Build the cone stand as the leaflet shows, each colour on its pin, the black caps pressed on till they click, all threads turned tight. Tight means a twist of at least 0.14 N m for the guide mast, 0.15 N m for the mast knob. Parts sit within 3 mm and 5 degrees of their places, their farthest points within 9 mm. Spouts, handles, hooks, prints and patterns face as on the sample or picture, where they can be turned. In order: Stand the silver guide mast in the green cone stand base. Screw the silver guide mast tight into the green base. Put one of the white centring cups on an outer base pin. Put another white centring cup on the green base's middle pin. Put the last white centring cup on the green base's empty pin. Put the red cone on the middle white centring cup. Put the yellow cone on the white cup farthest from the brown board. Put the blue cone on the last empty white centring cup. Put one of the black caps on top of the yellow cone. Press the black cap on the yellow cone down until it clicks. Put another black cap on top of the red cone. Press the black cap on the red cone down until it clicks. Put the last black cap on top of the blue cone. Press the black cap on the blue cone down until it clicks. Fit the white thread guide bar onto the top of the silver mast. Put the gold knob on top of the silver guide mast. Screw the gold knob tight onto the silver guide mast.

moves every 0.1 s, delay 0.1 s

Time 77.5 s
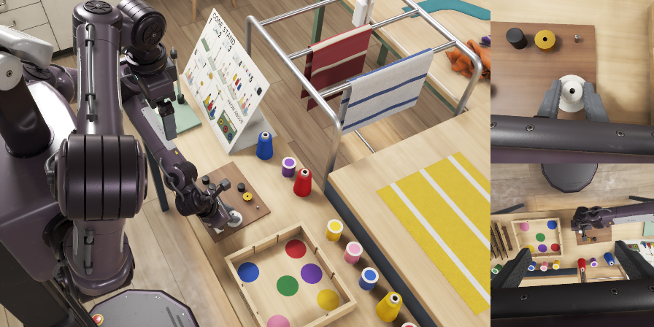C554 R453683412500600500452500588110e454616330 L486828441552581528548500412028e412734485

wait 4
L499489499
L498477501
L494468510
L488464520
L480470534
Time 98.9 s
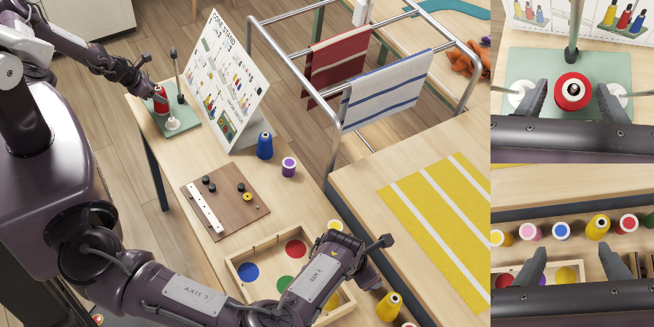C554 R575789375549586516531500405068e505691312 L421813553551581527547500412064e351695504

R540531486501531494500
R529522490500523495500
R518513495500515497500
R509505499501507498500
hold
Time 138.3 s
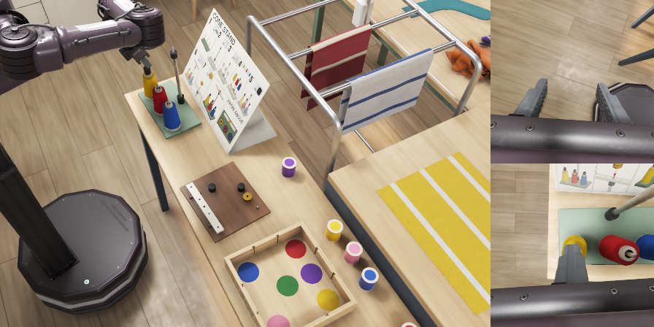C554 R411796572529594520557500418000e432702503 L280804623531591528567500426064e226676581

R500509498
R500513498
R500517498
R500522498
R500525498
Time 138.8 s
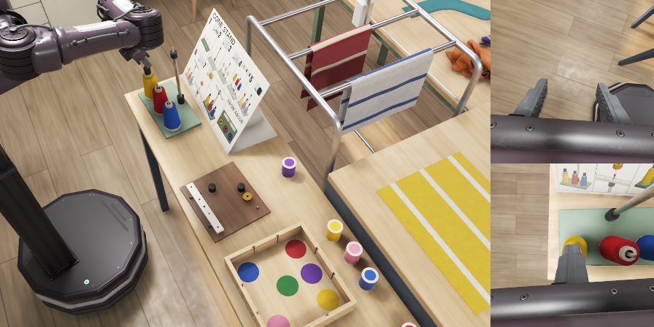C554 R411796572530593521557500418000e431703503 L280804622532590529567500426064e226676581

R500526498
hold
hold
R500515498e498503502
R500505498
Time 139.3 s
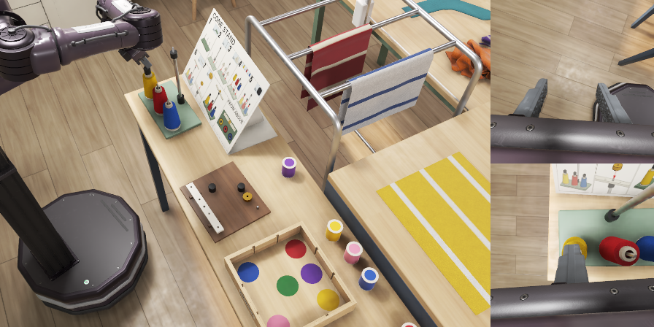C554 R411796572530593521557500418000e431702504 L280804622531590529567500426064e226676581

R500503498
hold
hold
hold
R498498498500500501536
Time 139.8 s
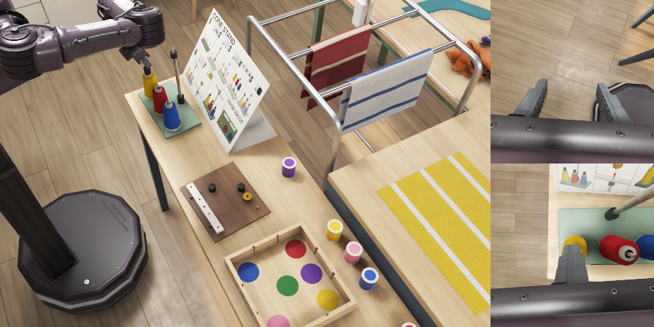C554 R411796572529594520557500418000e432702504 L280804623531591528567500426064e226676580

R497494497
R498491497
R498492497
R498500497
R499508498
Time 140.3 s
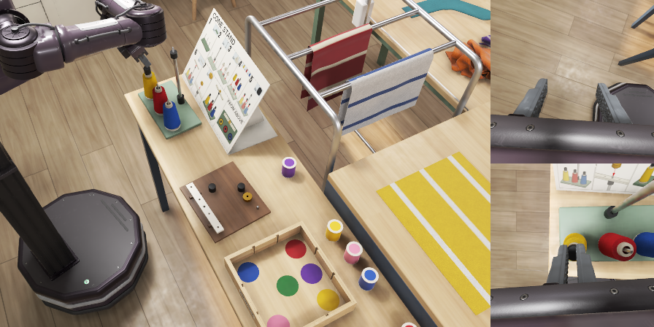C554 R409794571528594520557500418024e432701503 L280804623531591528567500426064e226676580

R500511499
R500512499
R500512498
R500509498500500500500
R500505498
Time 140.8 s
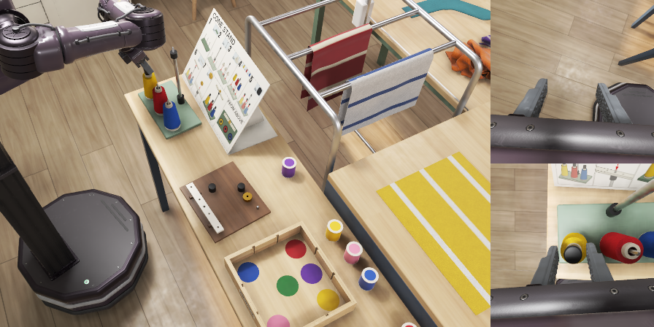C554 R410800571528594520557500417036e431704504 L280804623531591528567500426064e226676581

hold
hold
R500499499500500500481
hold
hold
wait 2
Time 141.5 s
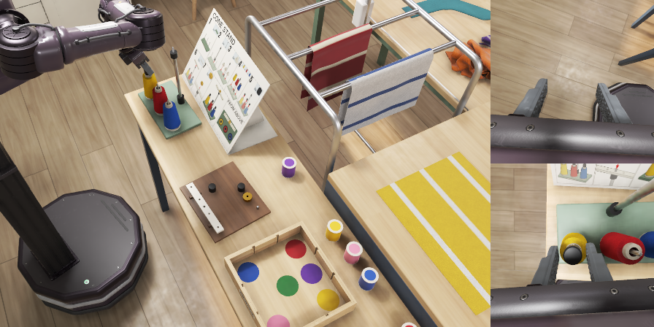C554 R410800571528594519556500417023e431704504 L280804623531591528567500426064e226676581

hold
hold
R499500499500500500492
hold
hold
R499499499
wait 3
R499500499
hold
hold
R499500499500500500511
hold
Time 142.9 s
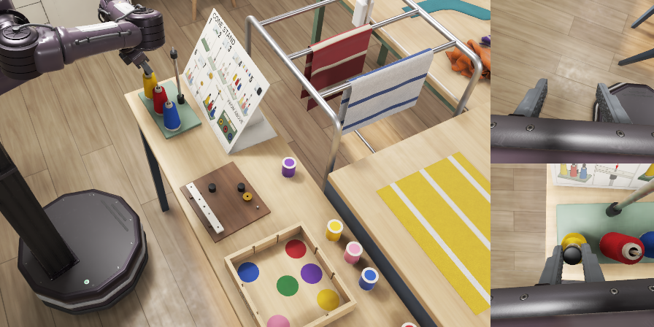C554 R410800571528594519556500417023e431704504 L280804623531591528567500426064e226676581

hold
hold
hold
hold
hold
hold
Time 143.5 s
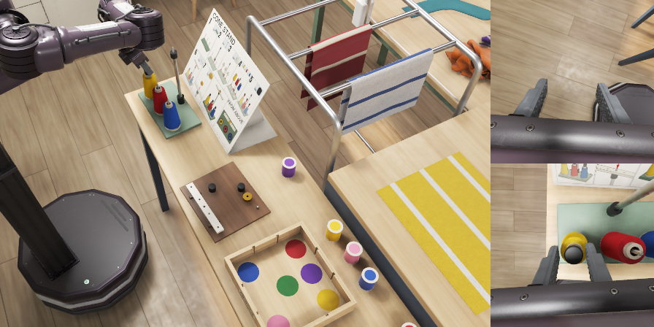C554 R409801571528594519556500417034e431704504 L280804623531591528567500426064e226676581

hold
R500488499
R502477496500500500503
R508473484
R516475470
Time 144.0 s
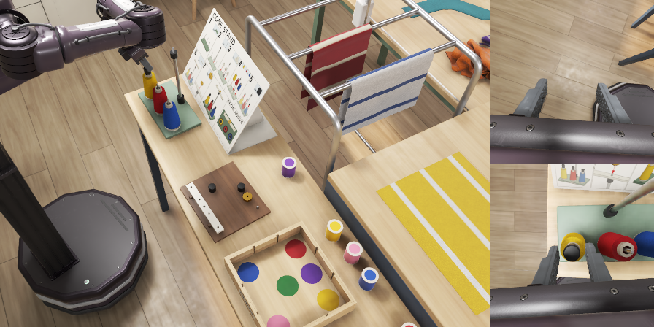C554 R411793569528594519556500417034e434700501 L280805623531591528567500426064e226676581

R524487457
R529500448e520492448
R531505445e516493442
R530505446e512493438
R529506446
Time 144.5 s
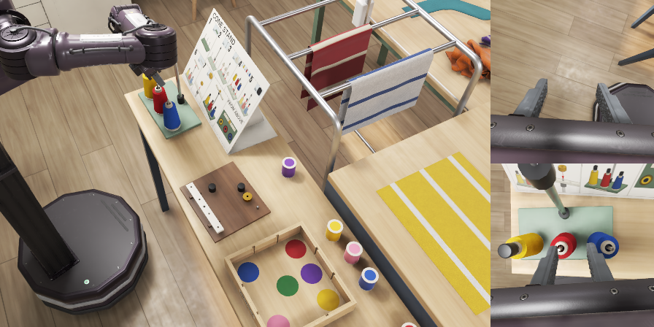C554 R426791542528594519556500417037e443695471 L281804623531591528567500426064e226676581

R529506446
R530505446
R531506445
R531506445
R530506445
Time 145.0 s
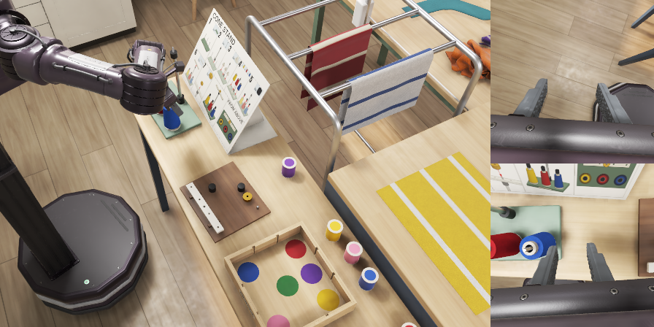C554 R443795512528594519556500417037e437693433 L280804623531591528567500426064e226676581

R530505445
R530506445
R530506446
R530507447
R528513449
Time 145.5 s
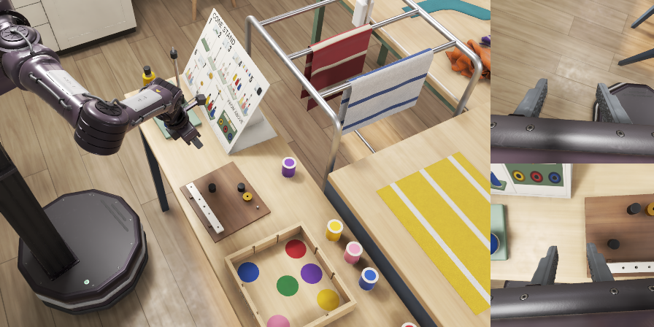C554 R460798483528594519556500417037e419691410 L280804623531591528567500426064e226676581

R525523453
R517535467500501500500
R509543484
R503537495
R500524499
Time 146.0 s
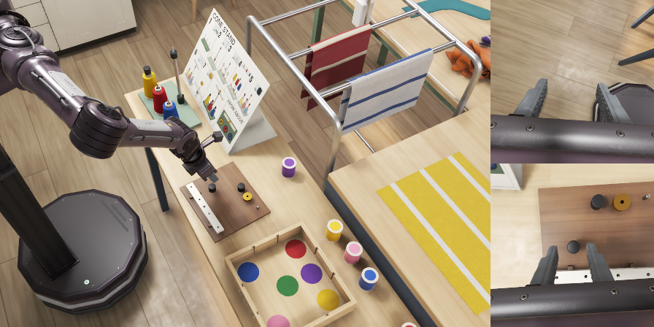C554 R469816468528594519556500417037e423693413 L281804623531591528567500426064e226676581

R498511500
hold
hold
hold
hold
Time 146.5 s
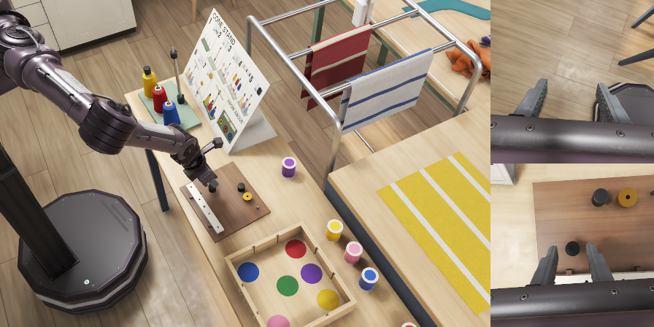C554 R468819468528594519556500417037e424694415 L280804622531591529567500426064e226676581

hold
hold
R500499500
hold
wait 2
R499508500
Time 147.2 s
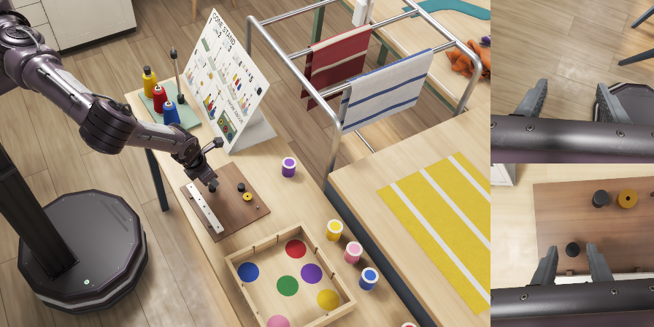C554 R468819468528594519556500417037e424694415 L281804623531591528567500426064e226676581

R499517500
R499522500501499499500
R499523500
R499518499500500500500e505511509
R499511499
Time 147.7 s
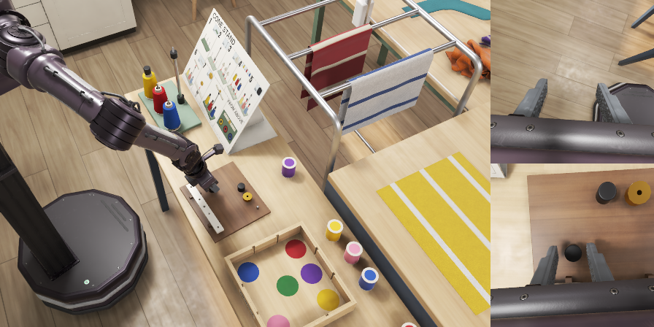C554 R468829469529594520557500418037e429699421 L281804623531591528567500426064e226676581

R499505499
hold
hold
R499499499500500500480
hold
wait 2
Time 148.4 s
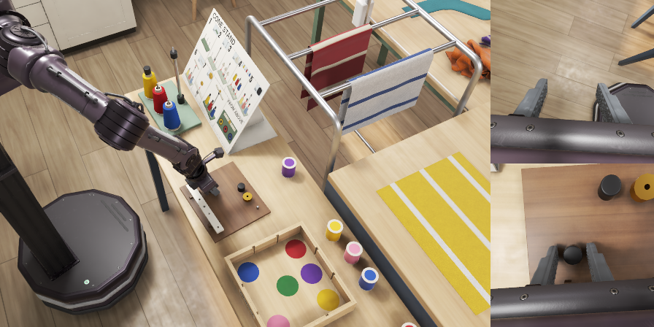C554 R468832469528594520556500417037e429700422 L281804623531591528567500426064e226676581

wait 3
R500500500500500500492
hold
hold
R499489500
R498477501
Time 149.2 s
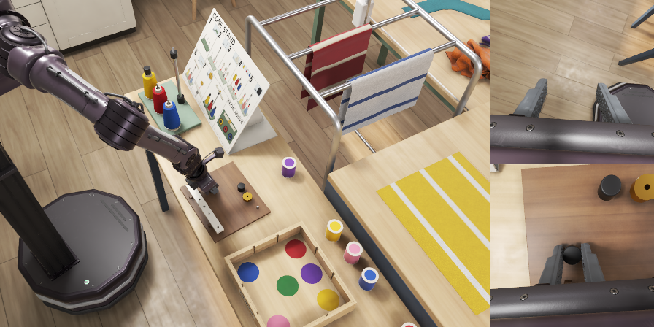C554 R468831469528594519556500417023e429700421 L281804623531591528567500426064e226676581

R490468506
R478464513
R466470523
R457479531
R453483535
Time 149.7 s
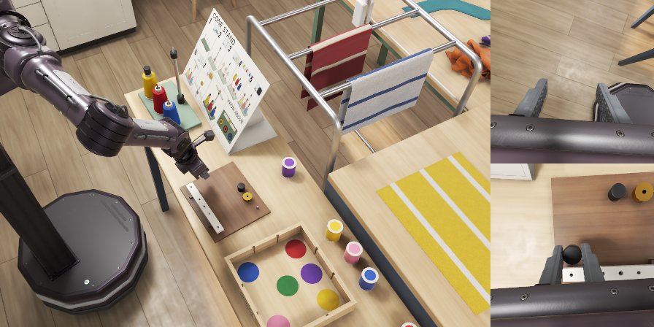C554 R457815476529594520556500417023e423694413 L280804622531591529567500426064e226676581

R455484537
R458484539
R461483542
R465483545e526510536
R471483549
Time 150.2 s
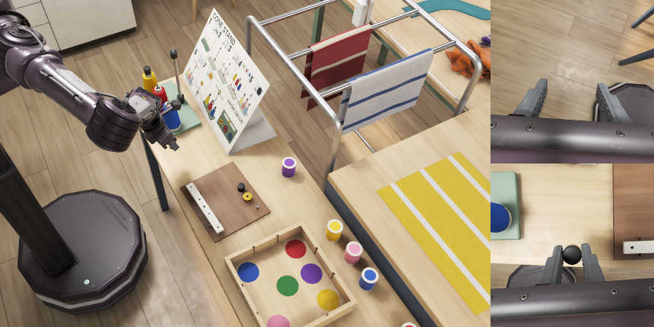C554 R434806499528594520556500417023e431698424 L281804623531591528567500426064e226676581

R477484552
R479485553500500500500
R482484554
R485484554
R486485551e504504565
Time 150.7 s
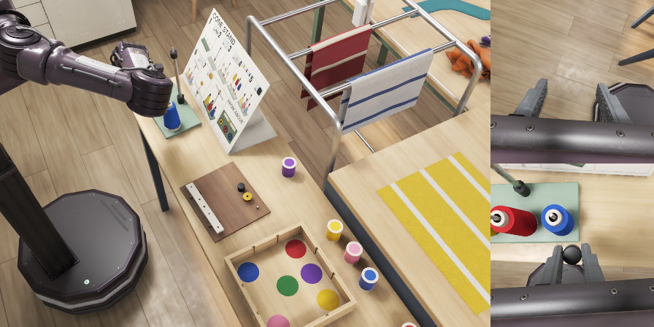C554 R422797528529594520557500418023e442705459 L281804623531591528567500426064e226676581

R487487546e500500557
R491490534e497499541
R495493521e498495526
R498497508e499495513
R499499500
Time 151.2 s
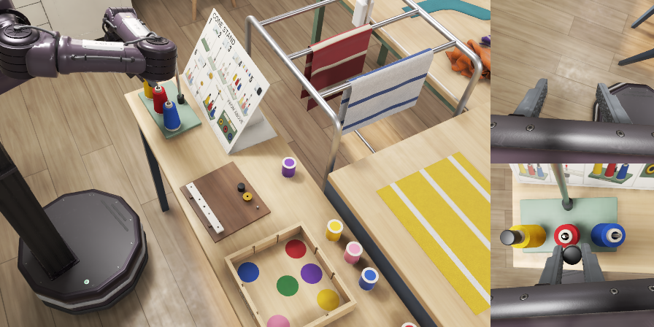C554 R417792548529594520556500417023e441704479 L280804623531591528567500426064e226676581

hold
hold
hold
hold
hold
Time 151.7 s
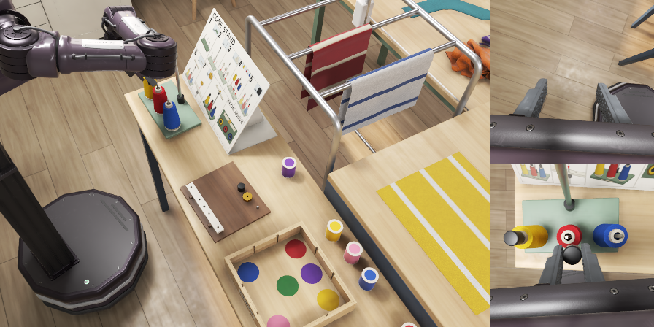C554 R417792548529594520556500417023e441704479 L280804623531591528567500426064e226676581

hold
R500500497
hold
hold
hold
R503502504
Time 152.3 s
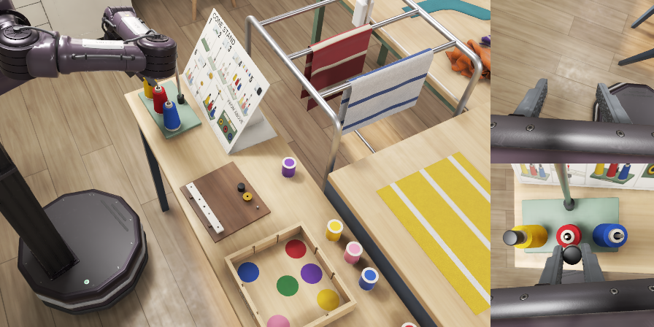C554 R417792548529594520556500417023e441704479 L280804623531591528567500426064e226676581

R506504508
R507505510
R507505509
R504506505501500500500
R501508500
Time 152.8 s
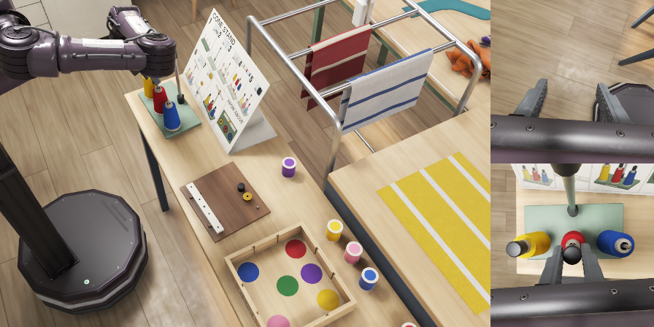C554 R420794553529594520556500417023e440705481 L280804623531591528567500426064e226676581

R500509498
R500510498
R500510499
R500508499
R500504499
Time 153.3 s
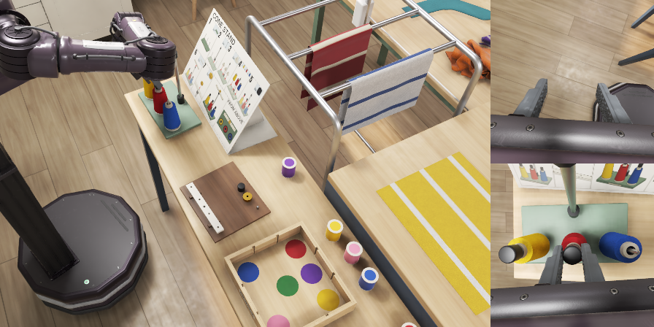C554 R420800553529594520556500417023e440708481 L280804623531591528567500426064e226676581

hold
hold
R500500498500500500511
hold
hold
hold
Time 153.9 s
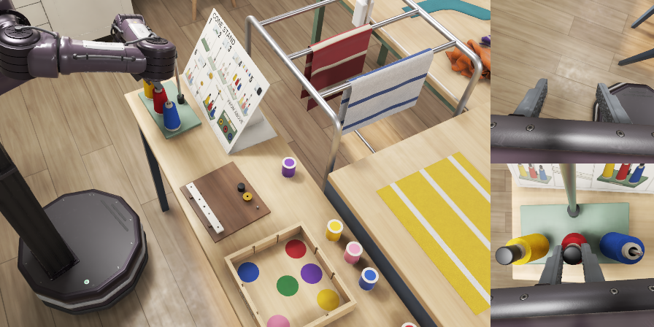C554 R420801553529594520556500417034e439708481 L280804623531591528567500426064e226676581

hold
hold
R499495499
R499487499
R501483500
R504484501
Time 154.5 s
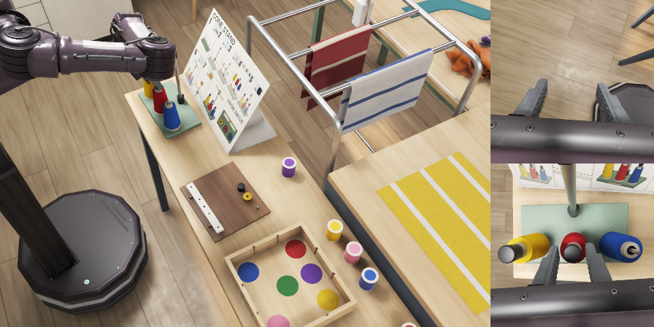C554 R420797553529594520556500417034e440706481 L280804623531591528567500426064e226676581

R504489501
hold
hold
R500500499500500500466
hold
hold
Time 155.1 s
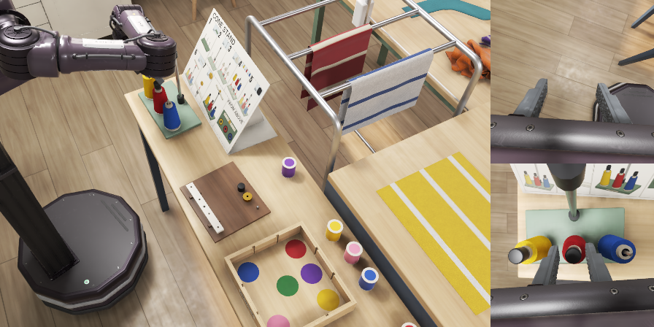C554 R421794554529594520556500417034e440705481 L280804623531591528567500426064e226676581

hold
hold
hold
hold
hold
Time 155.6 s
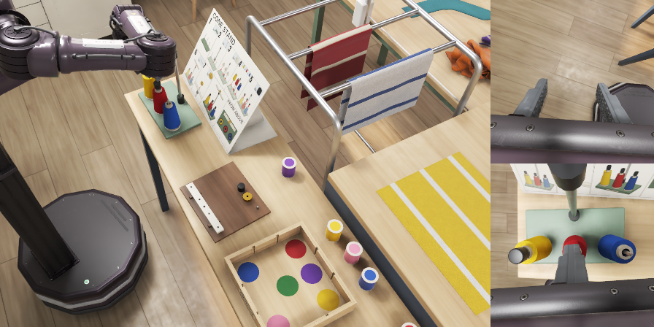C554 R421794554529594520556500417000e440705481 L280804623531591528567500426064e226676581

hold
R500502498
R500505498
R500506499
R500505499
hold
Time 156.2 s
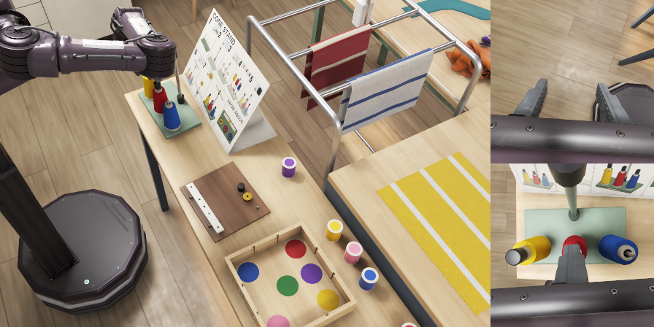C554 R421796554529594520556500417000e440706481 L280804623531591528567500426064e226676581

hold
R500505498
R500509498
R500513498
R500517498
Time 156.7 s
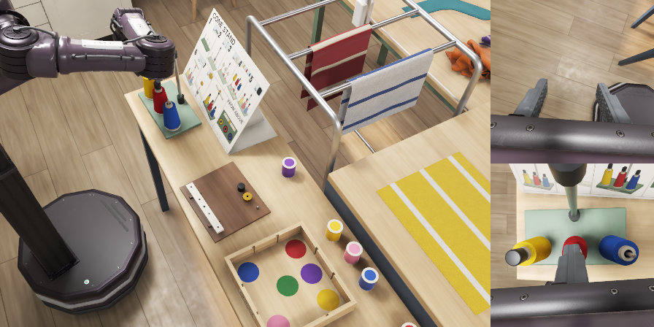C554 R421796554529593521556500417000e440706481 L280804622531591529567500426064e226676581

R500517498
hold
hold
R500509498
R500503498
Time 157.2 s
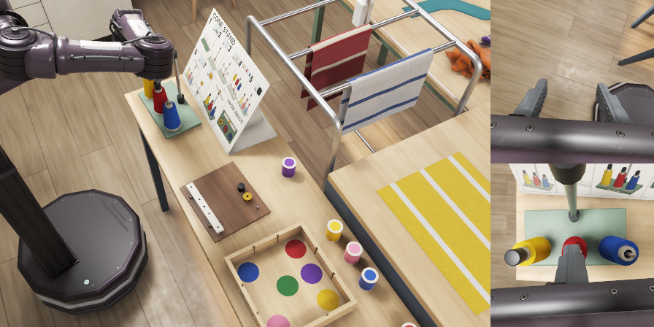C554 R421796554530593521556500417000e440706481 L280805622531591529567500426064e226676581

R500501498
R500501498500500500500
hold
hold
R505496491500498500536
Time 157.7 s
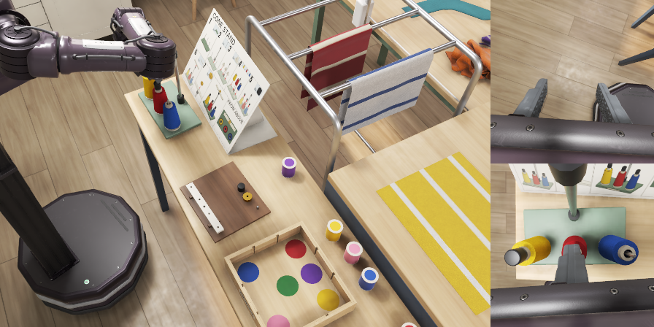C554 R421796554529594520556500417000e440706481 L280804623531591528567500426064e226676581

R513491483500495500500e506488478
R522484473500493500500
R528479464500491500500
R532479459501489500500
R534483456500488501500
